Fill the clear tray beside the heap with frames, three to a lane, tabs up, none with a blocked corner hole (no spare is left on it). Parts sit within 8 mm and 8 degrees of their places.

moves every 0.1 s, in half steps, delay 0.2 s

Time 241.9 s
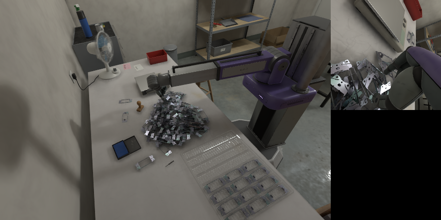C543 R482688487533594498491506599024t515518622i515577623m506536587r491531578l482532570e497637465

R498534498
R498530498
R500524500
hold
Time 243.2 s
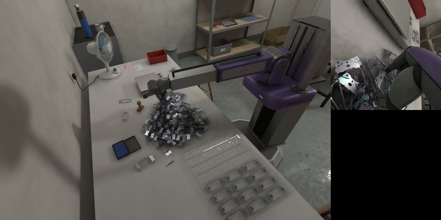C543 R482695487533594498491506599018t515523622i515576623m506536587r491531578l482532570e496643464

Rt500503499i500493499
Rt501508498i501489499m500499497r500499497l501500498
Rt501514496i502486498m500498496r500499496l502499496
Rm500498496r500499496
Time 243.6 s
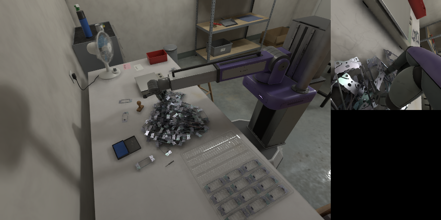C543 R482695487533594498491506599017t515523622i515572623m506536586r491531578l482532570e496643465

Rt501515496i501485498m500498496r500499496l502499496
Rt501513497m500498496r500499496l501499496
Rm501499496r500499496l501499496
Rm501499496r500499496l501499496
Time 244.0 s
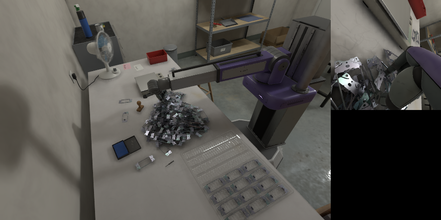C543 R482695487533594498491506599014t515524622i515572623m506534582r492530574l483531565e496643464

Rt502518495i502485498m500499496r500499496l501500497
R502490502t502525492i503479496m500499496r500499496l501500497
R502480502499500504500t503526491i504478495m500499496r500499496
R504464503499502514500t503525492m500499496r500500496l500501498
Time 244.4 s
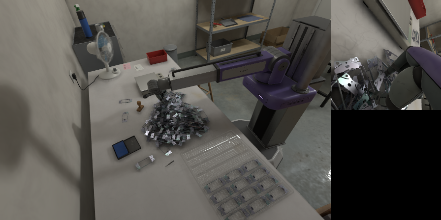C543 R482695487533594498491506599014t515522622i515570623m507533577r492529569l484530560e496643464

R504454503496502528500t502524492m500500496
R502448502494504548500
R500446502493504564500i502476495m500501498r500500497
R502444500493504572500
